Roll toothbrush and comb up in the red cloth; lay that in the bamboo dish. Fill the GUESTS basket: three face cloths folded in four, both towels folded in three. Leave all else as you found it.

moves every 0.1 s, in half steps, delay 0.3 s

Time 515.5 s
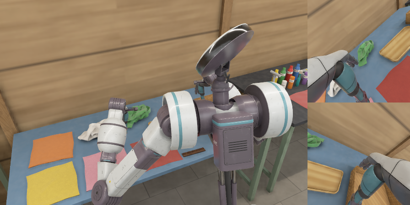C533 R564728608500600500486500599119t521487652i530630654m506630655e640750535 L439740551501600499514499401119t521513652i530370654m506370654e431747431

hold
B497501502
B489503506
B477507512
B465510518
B456513523
B448515527
B443516530
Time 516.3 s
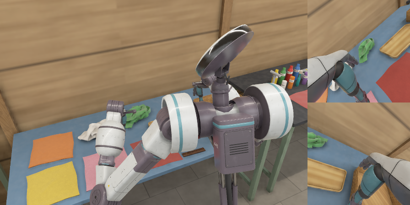C533 R559729603500600500483500599119t521487652i530630654m506630655e637750532 L436740543500600499516499401119t521513652i530370654m506370654e430746424

B439517531
B438517532
B439517532
B443516530
B449515527
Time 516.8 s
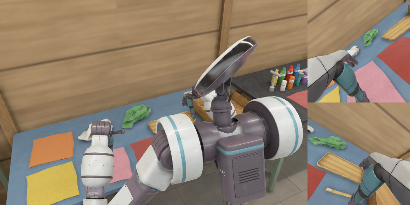C533 R538729569500600500473500596119t521487652i530630654m506630655e624750509 L422740496501600499527499404119t521513652i530370654m506370654e430747380

B456512523
B465510519
B475507514
B486504508
hold
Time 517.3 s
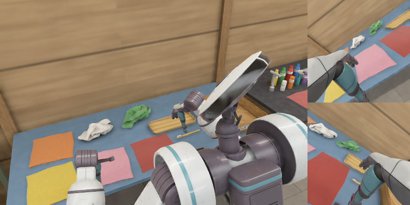C533 R522728536500600501463499593119t521487652i530630654m506630655e614750485 L415740451501600500537500407119t521514652i530370654m506370654e434747335

hold
hold
hold
hold
hold
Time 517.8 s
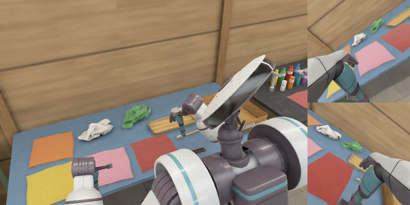C533 R520729531500600500461500592119t521487652i530630654m506630655e612750479 L414740443501600500539499408119t521514652i530370654m506370654e436747324

hold
hold
hold
hold
Rm500499500
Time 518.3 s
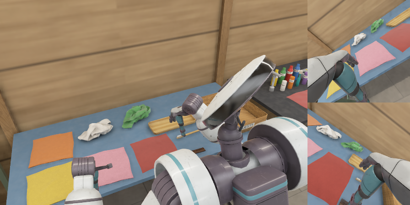C533 R520728530500600500461500592119t521487652i530630654m506630655e612750479 L414740443501600500539499408119t521514652i530370654m506370654e436747324

Ri498500500m500485501
Ri495500500m500447484
Ri493500499m502430455
Ri494500499m503445446
Rm502476459
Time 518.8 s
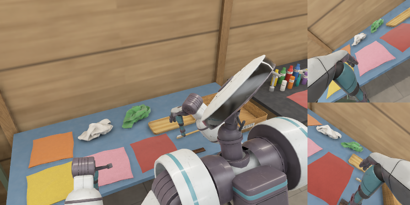C533 R520728530500600500461500592119t521486652i529630654m506621655e612750479 L414740443501600500539499408119t521514652i530370654m506370654e436747324

hold
Rm500498492
Rm500500494
R500502500t500501500i499492502
R508510499t500504501i499488502
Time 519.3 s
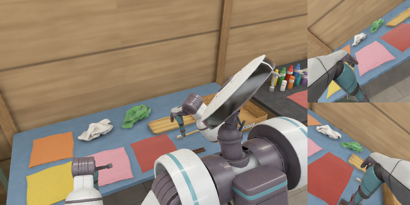C533 R520728530500600500461500592085t521486652i522629653m508554598e612750479 L414740443501600500539499408119t521514652i530370654m506370654e436747324

R516522497t500508501i500486501
R524534496500502500500t500510501i500488500
R529542496t500511500i500489500
R533548496500502500500t500511500i500490499
R534550494500504500500t500511500i501489493
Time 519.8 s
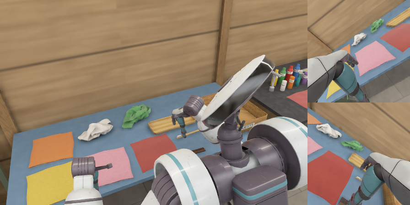C533 R522732530500600500461500592072t522492653i521615654m508555593e614751477 L414740443501600500539499408119t521514652i530370654m506370654e436747324

R534552494t500511500i502490487
R534552494500502500500t500510497i503490484
R535550495500502500500t501510491i501497492
R535550495500502500500t502511483i501496493
R534552494500502500500t502509483
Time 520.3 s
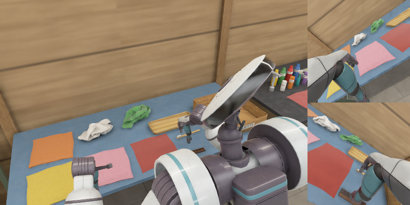C533 R531745528500600500463500593046t522509653i523597645m508555593e626756467 L414740443501600500539499408119t521514652i530370654m506370654e436747324

R534552494500504500500t501504491
R533546494t500501499
R529542496500502500500t500503501i501497499m501500499
R523534497t500502497i500500501m501500500
R516524497t500501500i500498500e524498485
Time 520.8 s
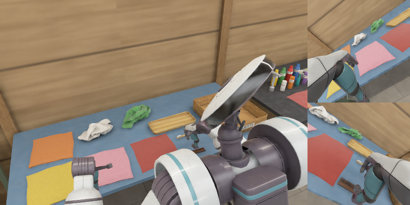C533 R541759527500600500466500594030t524523635i525591635m508555593e638759456 L414740443501600500539499408119t521514652i530370654m506370654e436747324

R508512499t500500498i499502501m500500501e515496495
hold
hold
R500510500
R500520500500502500500
